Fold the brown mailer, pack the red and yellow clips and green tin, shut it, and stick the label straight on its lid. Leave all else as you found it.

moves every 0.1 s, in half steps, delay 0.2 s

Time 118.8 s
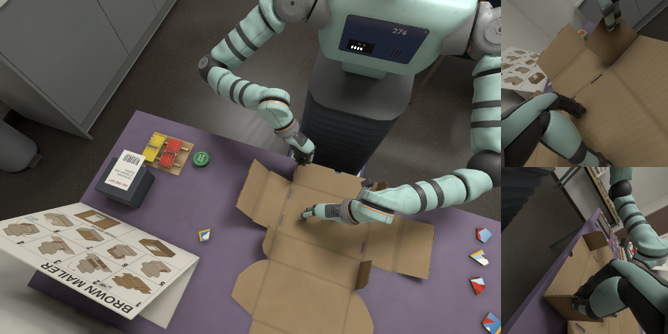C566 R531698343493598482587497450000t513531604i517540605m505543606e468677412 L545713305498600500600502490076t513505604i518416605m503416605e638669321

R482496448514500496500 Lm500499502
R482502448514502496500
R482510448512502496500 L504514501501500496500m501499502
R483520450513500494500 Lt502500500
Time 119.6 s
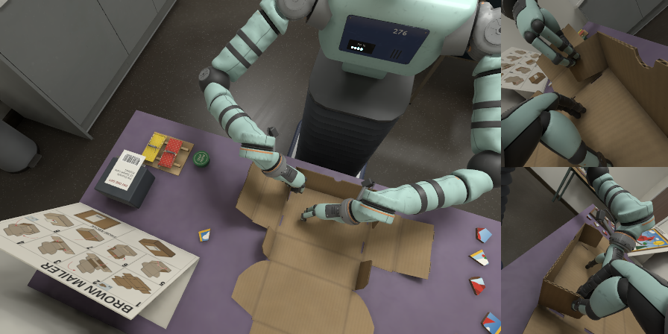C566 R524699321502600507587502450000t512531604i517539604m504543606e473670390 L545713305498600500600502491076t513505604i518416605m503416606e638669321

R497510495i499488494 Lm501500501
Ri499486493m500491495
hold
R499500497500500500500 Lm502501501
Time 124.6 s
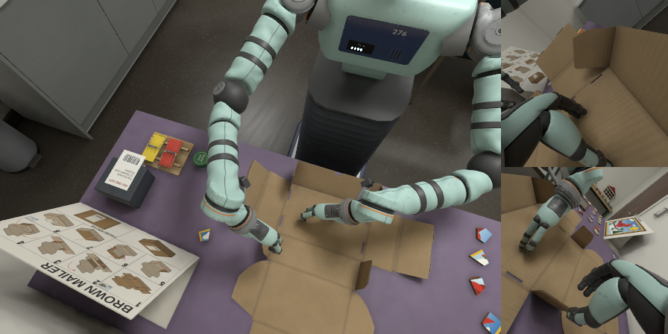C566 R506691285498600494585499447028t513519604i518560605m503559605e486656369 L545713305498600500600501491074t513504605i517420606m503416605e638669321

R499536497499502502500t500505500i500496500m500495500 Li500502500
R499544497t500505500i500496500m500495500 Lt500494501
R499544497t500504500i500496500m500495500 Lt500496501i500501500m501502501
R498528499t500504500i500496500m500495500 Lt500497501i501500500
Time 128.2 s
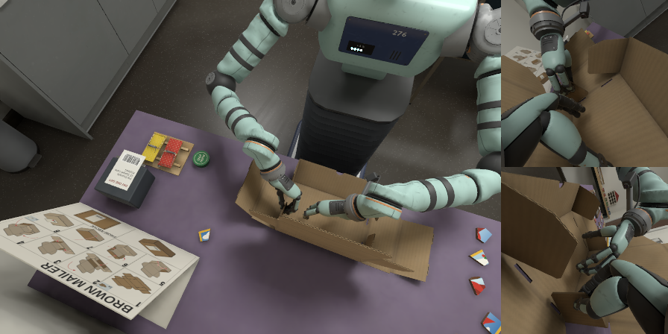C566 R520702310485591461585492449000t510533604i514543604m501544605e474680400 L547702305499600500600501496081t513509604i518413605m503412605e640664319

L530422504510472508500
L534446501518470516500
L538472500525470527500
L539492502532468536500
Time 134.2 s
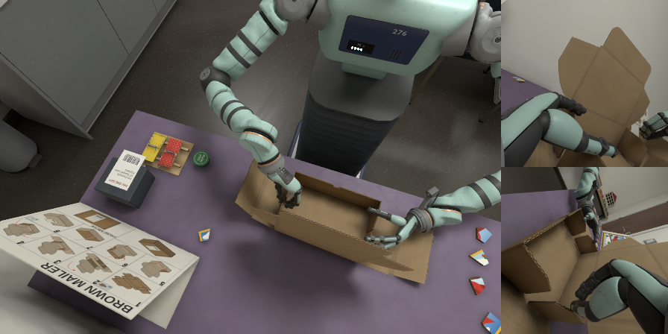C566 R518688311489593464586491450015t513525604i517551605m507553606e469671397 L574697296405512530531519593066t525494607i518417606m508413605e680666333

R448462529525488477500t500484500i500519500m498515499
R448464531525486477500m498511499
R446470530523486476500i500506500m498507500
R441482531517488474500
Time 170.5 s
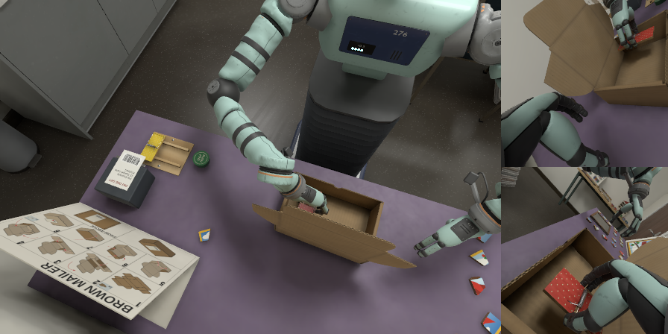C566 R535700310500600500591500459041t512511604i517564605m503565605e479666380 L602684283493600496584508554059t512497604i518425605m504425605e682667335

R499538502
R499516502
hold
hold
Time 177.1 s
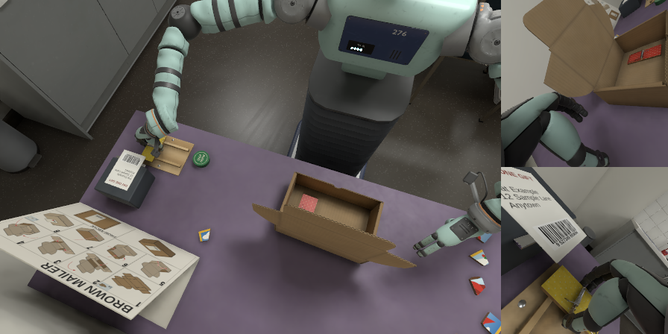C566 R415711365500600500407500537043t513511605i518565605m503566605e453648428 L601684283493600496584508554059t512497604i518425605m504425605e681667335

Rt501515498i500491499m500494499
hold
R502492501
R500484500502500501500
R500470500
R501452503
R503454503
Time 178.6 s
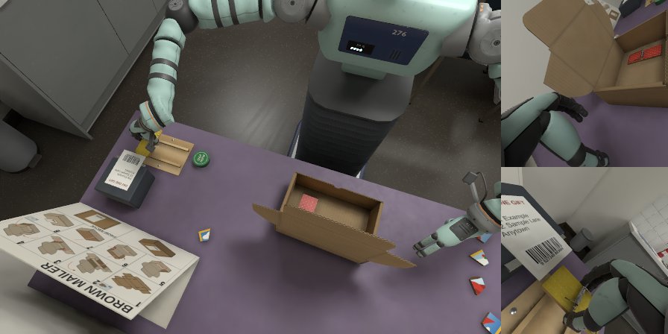C566 R415698365500600500407500537041t513511604i518565605m503565605e452641429 L601684283493600496584508554059t512497604i518425605m504425605e681667335

R581474466500446500500
R591486461500440500500
R596492458501438498500
R599494457499436497500
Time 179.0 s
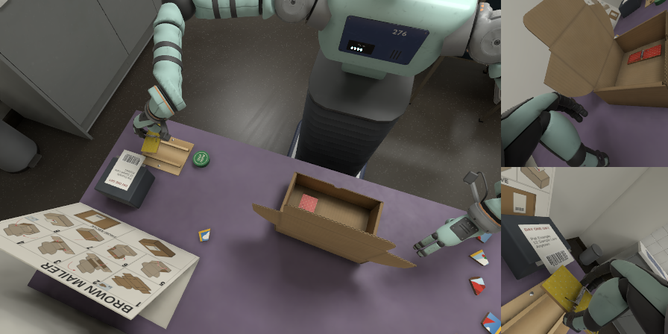C566 R427687360499600500401499510041t513511604i518565605m503565605e452635432 L601684283493600496584508554059t512497604i518425605m504425605e681667335

R599494457499436497500e500528494
R599494457501436498500e501534485
R599494457501436498500e501530477
R599492457498436499500
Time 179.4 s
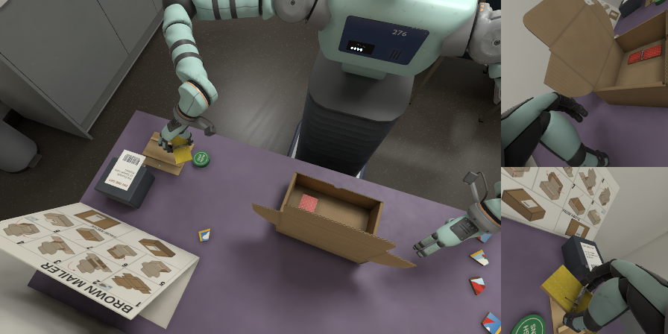C566 R448686350499600500407499463041t513511604i518565605m503565605e452637432 L601684283493600496584508554059t512497604i518425605m504425605e681667335

R599494457498436499500
R599494457499436497500
R598494459499436497500
R598494459499436497500
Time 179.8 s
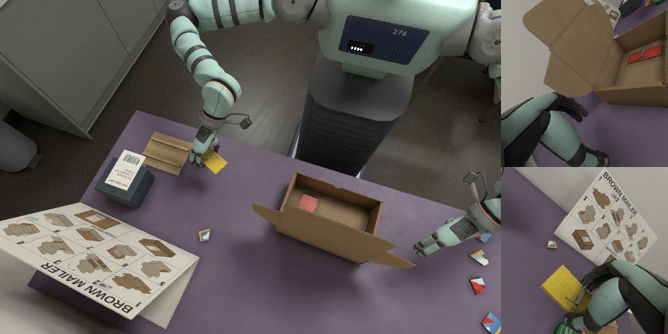C566 R470685340499600500436499423041t513511604i518565605m503565605e452644426 L601684283493600496584508554059t512497604i518425605m504425605e681667335

R599494457501436498500
R597496456500436500500
R599498457499436497500
R599500457499436497500
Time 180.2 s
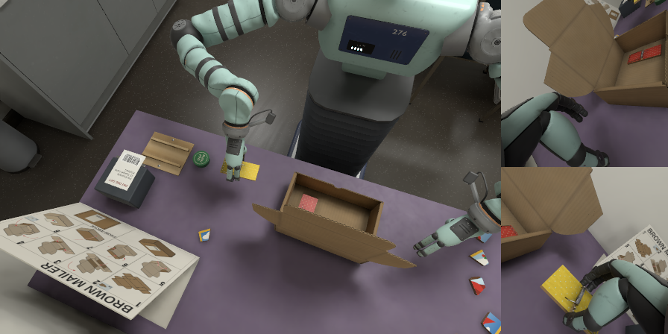C566 R491684330499600501479501402041t513511604i518565605m503565605e455651415 L601684283493600496584508554059t512497604i518425605m504425605e681667335

R598500459499436497500
R598500459499436497500e544532424
R598502459498436499500e553530423
R599502457498436499500e560520421
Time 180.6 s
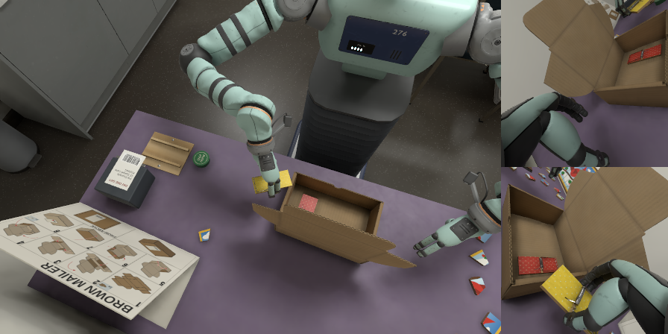C566 R513685321499600501528501404041t513511604i518565605m503565605e461657400 L601684283493600496584508554059t512497604i518425605m504425605e681667335

R598500459499436497500e566512421
R595502460499436497500e572510423
R588510464498440499500
R575522470498448499500
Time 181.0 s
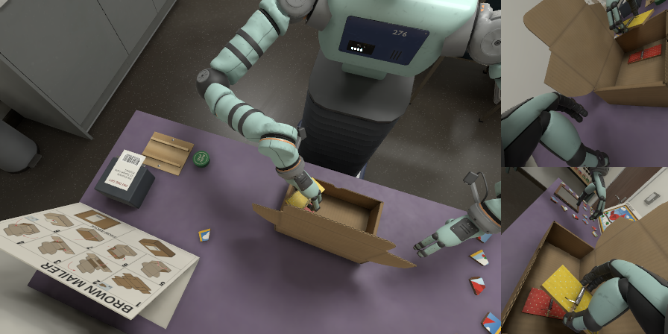C566 R534686311500600501570501429041t513511604i518565605m503565605e474661382 L601684283493600496584508554059t512497604i518425605m504425605e681667335

R548548482498470499500
R521572492498490499500
R504586499
R499586504
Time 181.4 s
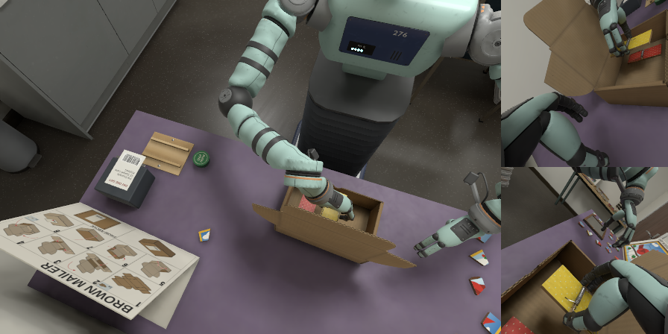C566 R550693304500600500591501459041t513511604i518565605m503565605e488664371 L602684283493600496584508554059t512497604i518425605m504425605e681667335

R501564504
R499538502
R499516502
hold
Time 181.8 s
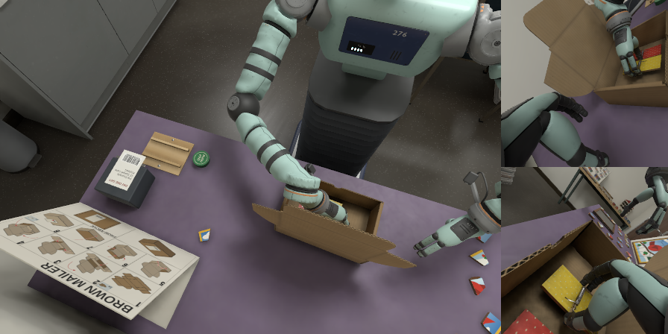C566 R551711303500600500591500459041t513511604i518565605m503565605e493673374 L601684283493600496584508554059t512497604i518425605m504425605e682667335

hold
hold
R499498504t501507499i499496499m500497499
R499496504t499500500i500500501m500499500
Rt500499500i500501500m500501500
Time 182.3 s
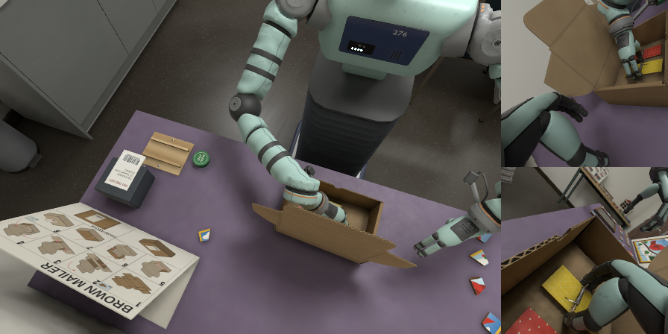C566 R551713303500600500591500459041t513511604i518565605m503565605e493674374 L602684283493600496584508554059t512497604i518425605m504425605e681667335

R499492502t500499500i500502500m500502500
R499482502t500499500i500503500m500503500
R499468502t500498500i500503500m500503500
R499438502t500492500i500509500m500509500
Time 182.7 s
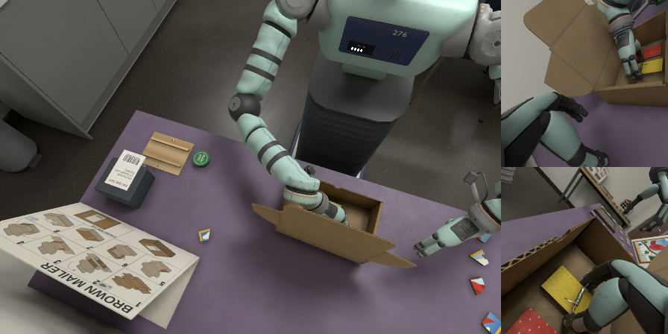C566 R551712303500600500591500459045t513509604i518567605m503567605e493674374 L602684283493600496584508554059t512497604i518425605m504425605e681667335

R499410504t500490500i500512500m500512500
R492404506m500510500
R482416509501502498500
R458448518501518498500
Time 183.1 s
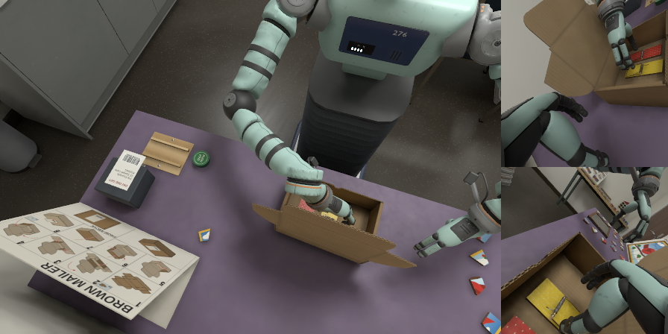C566 R550697304500600499591500459063t513502605i518577606m503577605e490668372 L602684283493600496584508554059t512497604i518425605m504425605e682667335

R432482528500534500500e448502544
R415504535500540500500
R408514537503540499500
R407516539503540499500
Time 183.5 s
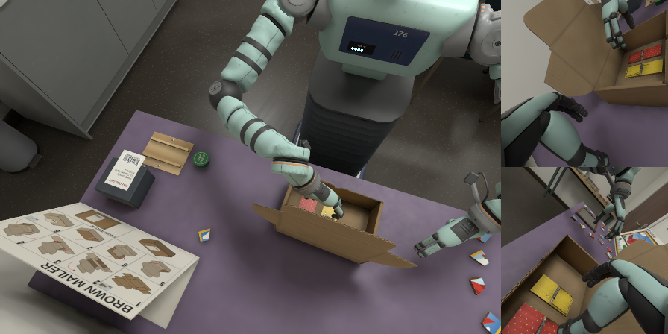C566 R539688308500600499583500444069t513499604i518580606m503580605e481662376 L602684283493600496584509554059t512497604i518425605m504425605e682667335

R408514541500542500500
R409514546499542502500
R410512550502540501500e460500582
R413512553502540501500
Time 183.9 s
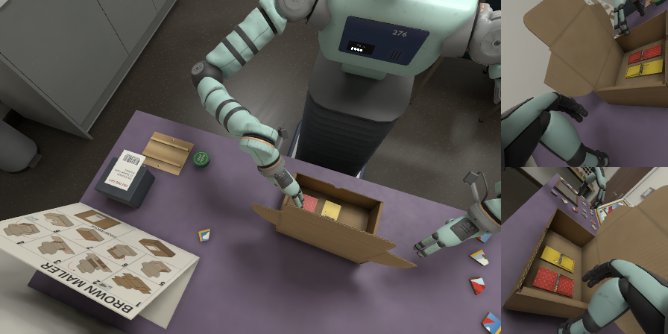C566 R518692316500600499560499420069t513498604i518580606m503580605e467664393 L601684283493600496584508554059t512497604i518425605m504425605e682667335

R413512553502542501500
R413510553500542500500
R415510554500542500500
R415510554502542501500
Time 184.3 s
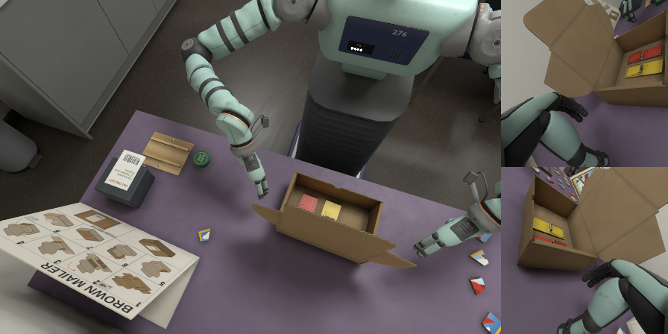C566 R498695328500600499532499405069t513498604i518580606m503580605e459662413 L601684283493600496584508554059t512497604i518425605m504425605e681667335

R415510554502540501500
R414510556499540502500e495476572
R414510556499542502500
R415510554502542501500
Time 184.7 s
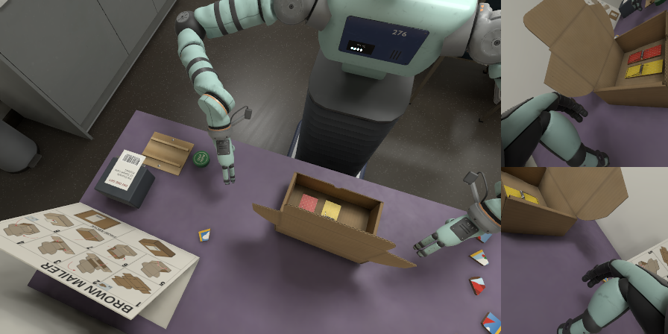C566 R479698340501600500500500400069t513498604i518580606m503580605e455655431 L601684283493600496584508554059t512497604i518425605m504425605e681667335

R419514553502540501500
R436526542501532503500
R454536529499522502500
R478524516500512500500
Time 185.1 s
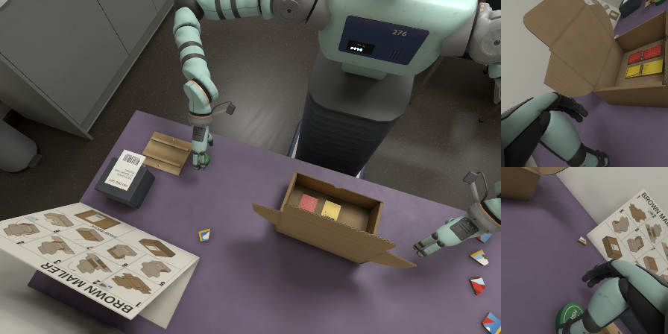C566 R459703352500600500467500405069t513498604i518580606m503580605e455648447 L601684283493600496584508554059t512497604i518425605m504425605e681667335

hold
R502498501
hold
R501500503
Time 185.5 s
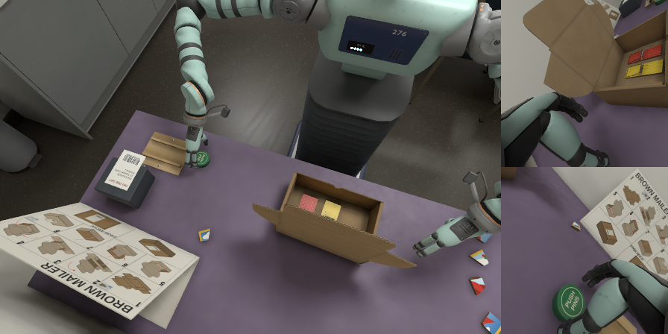C566 R456706354500600500462500407069t513498604i518580606m503580605e455649449 L601684283493600496584508554059t512497604i518425605m504425605e681667335

R502512501
R500526500501500503500
R500526500
R502520501
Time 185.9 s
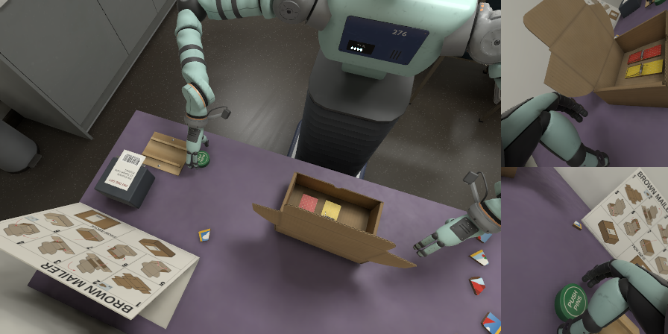C566 R456708354500600500463500407069t513498604i518580606m503580605e456651449 L601684283493600496584508554059t512497604i518425605m504425605e681667335

R502510501
hold
R501496503
hold
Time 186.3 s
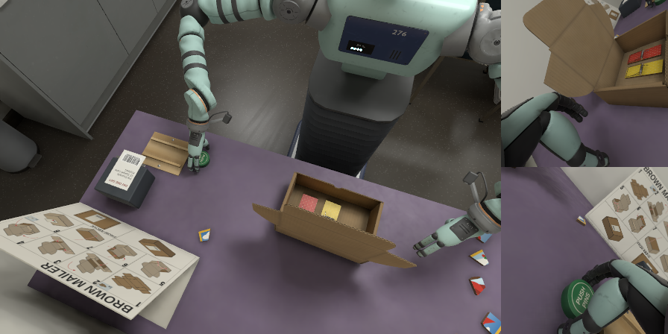C566 R456713354499600500463500407069t513498604i518580606m503580605e457655448 L601684283493600496584508554059t512497604i518425605m504425605e681667335

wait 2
Rt500505500i500496500m500495500
hold
Rt500505500m500495500
Rt500505500i500496500m500495500
Rt500505500i500496500m500495500
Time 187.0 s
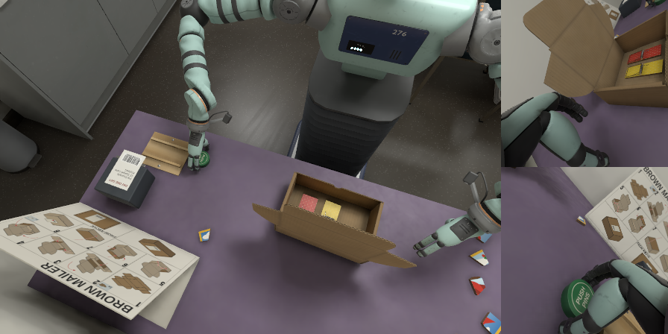C566 R456713354499600500463500407060t513503604i518576606m503575605e457655448 L601684283493600496584508554059t512497604i518425605m504425605e681667335

Rt500505500m500495500
Rt500505500i500496500m500495500
Rt500505500i500496500m500495500
Rt500499500i500496500m501500500
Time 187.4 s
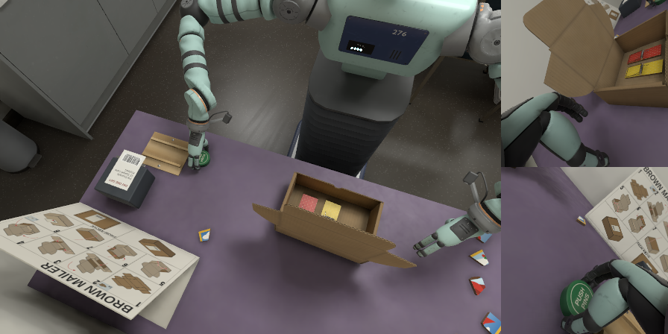C566 R456713354499600500463500407050t513508604i518571606m503570605e457655448 L601684283493600496584508554059t512497604i518425605m504425605e681667335

Rt500499500i500496500m500501500
Rt500504500i500499500m500498500
Rt500511499i500497499m500496499
Rt501516499i500494499m500494499
Ri500492499
Rt500515499i499491500m500493499
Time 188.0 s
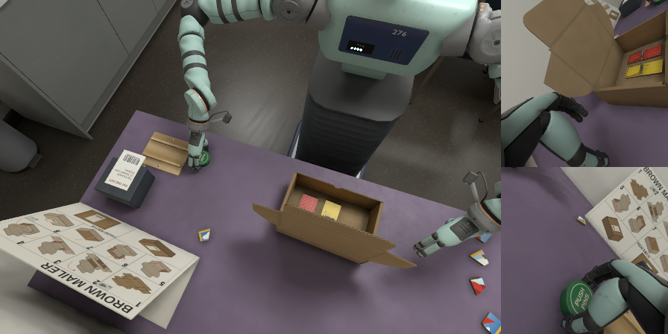C566 R456713354499600500463500407048t513509604i518569605m503570605e457655448 L601684283493600496584508554059t512497604i518425605m504425605e681667335

hold
R501492503
R499484502499500497500i500491499
R499470502
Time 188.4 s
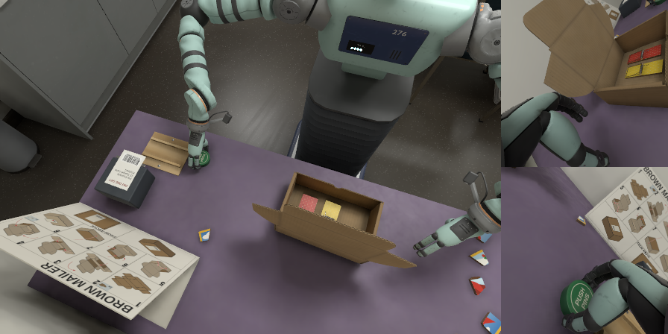C566 R456713354499600500463500407047t513509605i518569606m503569605e457655448 L601684283493600496584508554059t512497604i518425605m504425605e681667335

R502454501
R502456501
R501476503
hold
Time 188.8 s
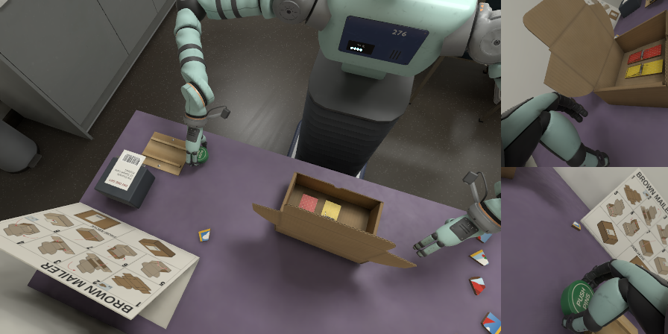C566 R456705354500600500462500407047t513509605i518568605m503569605e455648448 L601684283493600496584508554059t512497604i518425605m504425605e681667335

hold
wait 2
R539484479
R575474458
R587470449
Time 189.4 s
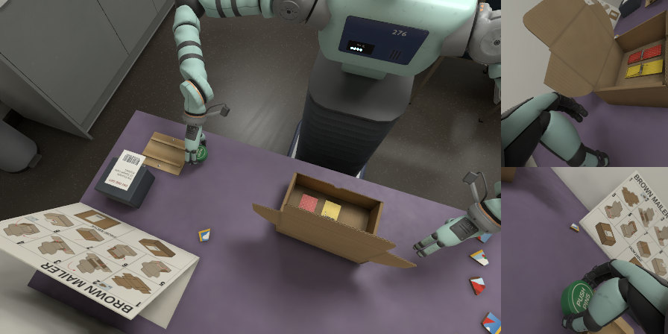C566 R456704354500600500462500407047t513509605i518568605m503569605e455648448 L601684283493600496584508554059t512497604i518425605m504425605e681667335

R587468449
R588470451
R588470451
R586470451
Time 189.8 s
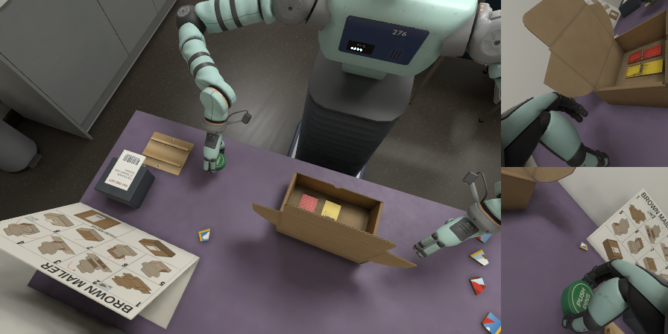C566 R473699343500600500462500407047t513509605i518568605m503569605e455656434 L601684283493600496584508554059t512497604i518425605m504425605e681667335

R586470451
R586470451t502515498i499492499m501494499
R586470451e540518399
R586470451
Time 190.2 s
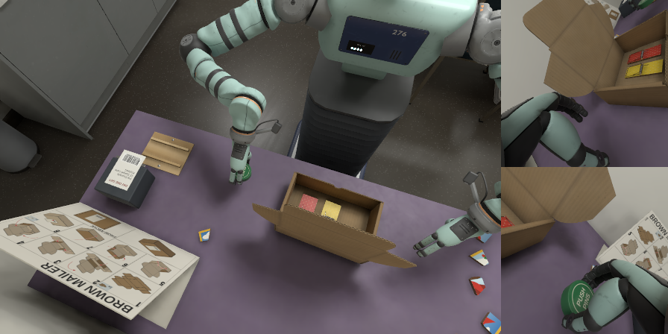C566 R493693331500600500462500407047t513509605i518568605m503569605e459662413 L601684283493600496584508554059t512497604i518425605m504425605e681667335

R587470453
R587474453
R587480455
R590484456
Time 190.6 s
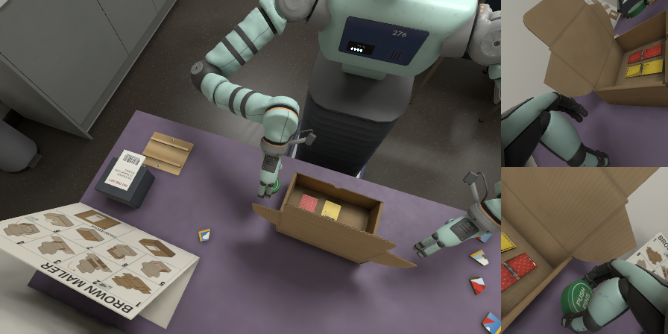C566 R512687320500600500462500407047t514509605i518569605m503569605e468663391 L601684283493600496584508554059t512497604i518425605m504425605e681667335

R592488459
R591494461
R593498461t499515498
R592502463
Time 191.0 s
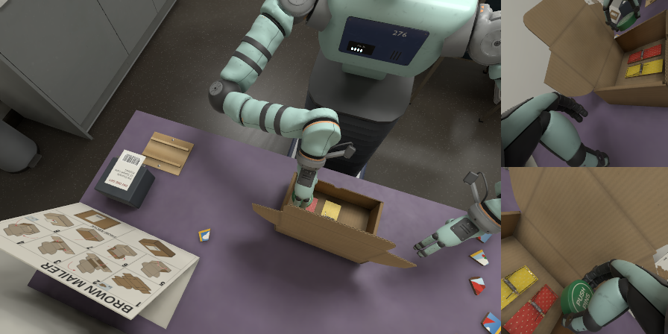C566 R535684308500600501462500407047t514509605i518569605m503569605e487661370 L602684283493600496584508554059t512497604i518425605m504425605e682667335

R590504465
R580514468
R568526474
R541550484
